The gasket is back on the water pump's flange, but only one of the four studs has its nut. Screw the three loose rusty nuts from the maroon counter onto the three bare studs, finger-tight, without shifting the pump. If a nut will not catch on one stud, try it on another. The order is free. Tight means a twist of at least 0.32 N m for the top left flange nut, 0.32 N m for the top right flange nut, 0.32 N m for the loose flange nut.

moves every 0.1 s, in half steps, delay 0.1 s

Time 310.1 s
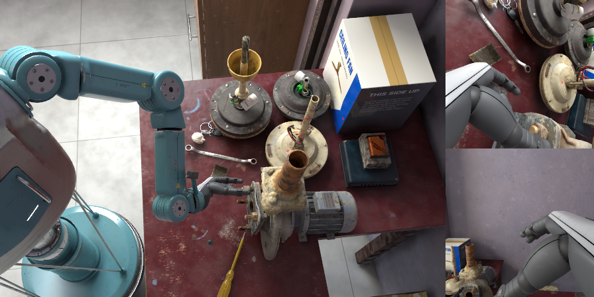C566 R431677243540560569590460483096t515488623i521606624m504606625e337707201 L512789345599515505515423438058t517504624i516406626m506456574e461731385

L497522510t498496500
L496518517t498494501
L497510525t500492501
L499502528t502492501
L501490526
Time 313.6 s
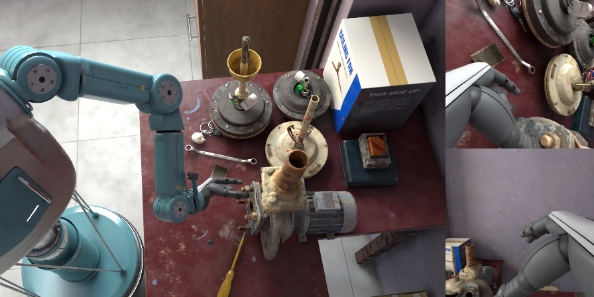C566 R431677243540560569590460483096t515488623i521606624m504606625e337707201 L512792347599515505515423438056t512502624i516406626m506456574e460732385

Lt504493501
Lt505495501
hold
hold
Lt505498501
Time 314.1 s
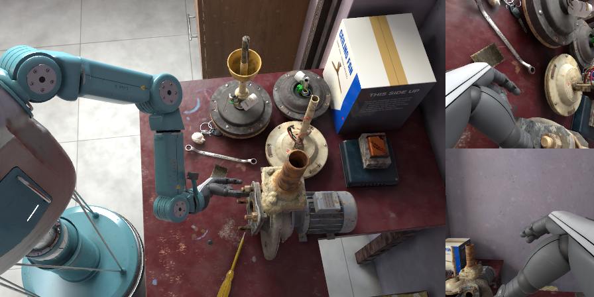C566 R431677243540560569590460483096t515488623i521606624m504606625e337707201 L512793347599515505515423437051t513498625i516406626m506456574e460732385

Lt505499500
L501498508t506500500
L500498518
L501494524t506501500
L503484524t507502500
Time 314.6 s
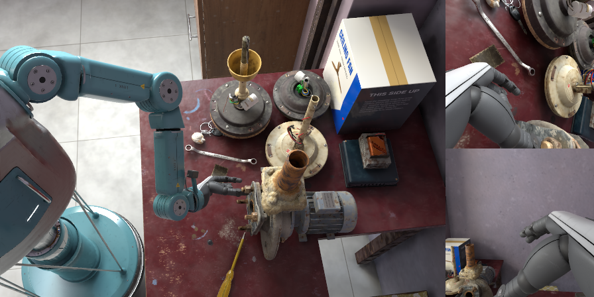C566 R431677243540560569590460483096t515488623i521606624m504606625e337708201 L511793350599515505515424437049t513495625i516406626m506456574e460731387

L506476515t507504500
L506472503t506507500
L507474491t503509500
L506478481t499509499
L503488477t497507499
